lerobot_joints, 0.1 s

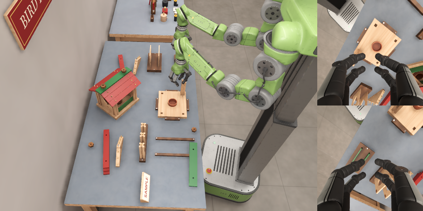R joints 10 -7 74 38 132 132 69, 528 -274 201, 0 1 -100, 60 80 1, 22, tips 18 -19 147, 18 19 146, -18 19 146, -18 -19 147. L joints -27 -9 62 57 56 -142 -50, 466 1 193, 0 -1 -100, 67 74 0, 22, tips 19 19 147, 18 -19 147, -18 -19 147, -18 19 147. Torso joints 825. Base. Camera 290 1022 1254, 17 -60 -78, -96 -29 1
{"right_j1.pos": 9.8, "right_j2.pos": -7.2, "right_j3.pos": 73.7, "right_j4.pos": 38.3, "right_j5.pos": 131.9, "right_j6.pos": 132.1, "right_j7.pos": 69.1, "right_grip.pos": 18, "right_thumb_x.pos": 18.4, "right_thumb_y.pos": -19.3, "right_thumb_z.pos": 146.7, "right_index_x.pos": 18.4, "right_index_y.pos": 18.8, "right_index_z.pos": 146.4, "right_middle_x.pos": -18.4, "right_middle_y.pos": 18.8, "right_middle_z.pos": 146.4, "right_ring_x.pos": -18.4, "right_ring_y.pos": -18.8, "right_ring_z.pos": 146.7, "left_j1.pos": -26.8, "left_j2.pos": -8.7, "left_j3.pos": 61.7, "left_j4.pos": 57.2, "left_j5.pos": 55.6, "left_j6.pos": -141.8, "left_j7.pos": -49.7, "left_grip.pos": 17, "left_thumb_x.pos": 18.8, "left_thumb_y.pos": 18.8, "left_thumb_z.pos": 146.8, "left_index_x.pos": 18.4, "left_index_y.pos": -19.0, "left_index_z.pos": 146.7, "left_middle_x.pos": -18.4, "left_middle_y.pos": -19.1, "left_middle_z.pos": 147.0, "left_ring_x.pos": -18.4, "left_ring_y.pos": 19.2, "left_ring_z.pos": 146.9, "t1.pos": 825.4, "forward.pos": 0.0, "left.pos": 0.0, "turn_left.pos": 0.0}

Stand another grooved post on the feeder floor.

{"right_j1.pos": 9.8, "right_j2.pos": -7.2, "right_j3.pos": 73.7, "right_j4.pos": 38.3, "right_j5.pos": 131.9, "right_j6.pos": 132.1, "right_j7.pos": 69.1, "right_grip.pos": 17, "right_thumb_x.pos": 18.4, "right_thumb_y.pos": -18.9, "right_thumb_z.pos": 147.1, "right_index_x.pos": 18.4, "right_index_y.pos": 19.1, "right_index_z.pos": 147.0, "right_middle_x.pos": -18.4, "right_middle_y.pos": 19.1, "right_middle_z.pos": 147.0, "right_ring_x.pos": -18.4, "right_ring_y.pos": -19.1, "right_ring_z.pos": 146.8, "left_j1.pos": -18.7, "left_j2.pos": -8.4, "left_j3.pos": 60.4, "left_j4.pos": 60.1, "left_j5.pos": 58.8, "left_j6.pos": -146.6, "left_j7.pos": -68.8, "left_grip.pos": 17, "left_thumb_x.pos": 18.9, "left_thumb_y.pos": 19.2, "left_thumb_z.pos": 146.7, "left_index_x.pos": 18.4, "left_index_y.pos": -18.8, "left_index_z.pos": 146.8, "left_middle_x.pos": -18.4, "left_middle_y.pos": -19.6, "left_middle_z.pos": 146.8, "left_ring_x.pos": -18.4, "left_ring_y.pos": 19.1, "left_ring_z.pos": 146.9, "t1.pos": 825.4, "forward.pos": -0.1, "left.pos": -0.1, "turn_left.pos": 0.0}
